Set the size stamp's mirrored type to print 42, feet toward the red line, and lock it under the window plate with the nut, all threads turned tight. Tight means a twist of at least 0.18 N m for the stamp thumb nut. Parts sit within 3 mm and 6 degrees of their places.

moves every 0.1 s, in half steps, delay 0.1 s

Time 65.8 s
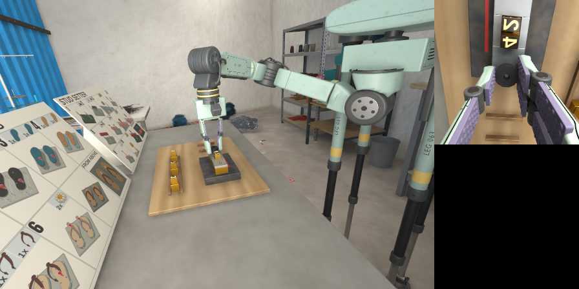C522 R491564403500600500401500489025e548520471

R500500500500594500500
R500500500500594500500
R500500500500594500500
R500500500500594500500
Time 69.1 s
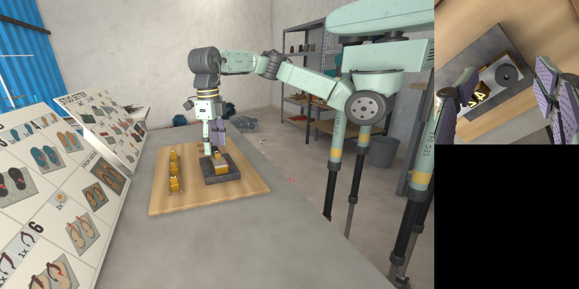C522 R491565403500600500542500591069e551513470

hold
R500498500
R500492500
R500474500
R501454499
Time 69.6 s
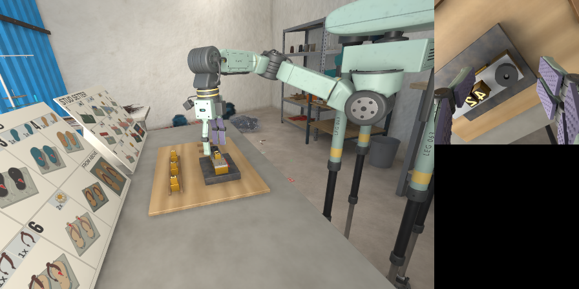C522 R491563403500600500542500591072e551512469

R504430499
R510414502e502480490
R528424507e504496504
R542450510e515498516
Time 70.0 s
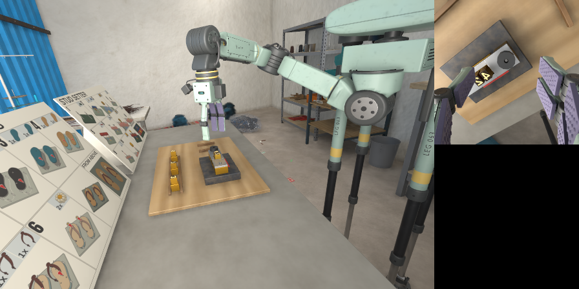C522 R492548403500600500542500591072e552508468

R548476511e522496521
R541492509e515510522
R525500507e502518514
Re498508504
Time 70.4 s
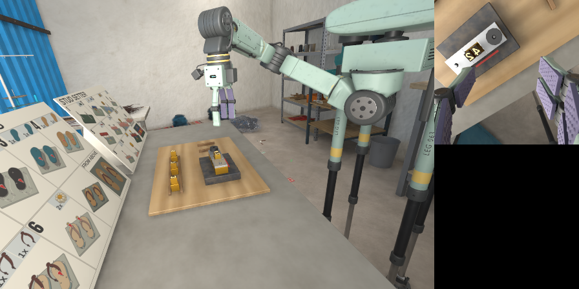C522 R501543405499600500542500591072e555510473

hold
hold
hold
hold
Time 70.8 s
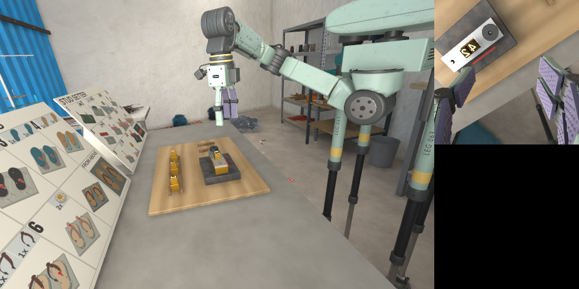C522 R502543405500600500542500591072e555510473

hold
hold
hold
hold
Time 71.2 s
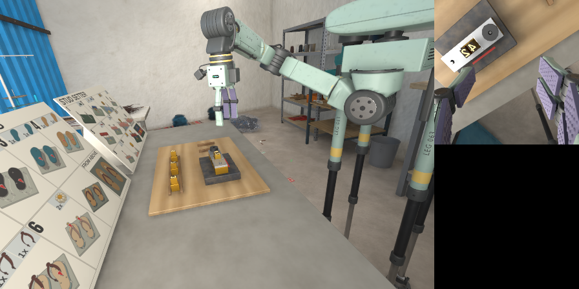C522 R502543405500600500542500591072e555510473

hold
hold
hold
hold
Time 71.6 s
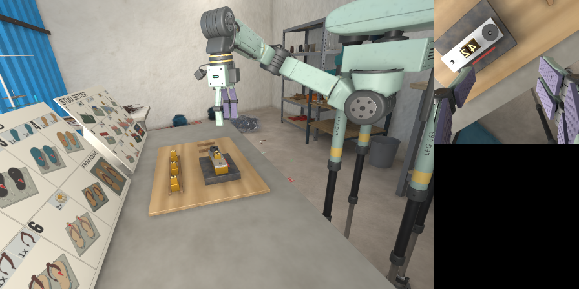C522 R502543405500600500542500591072e555510473

done
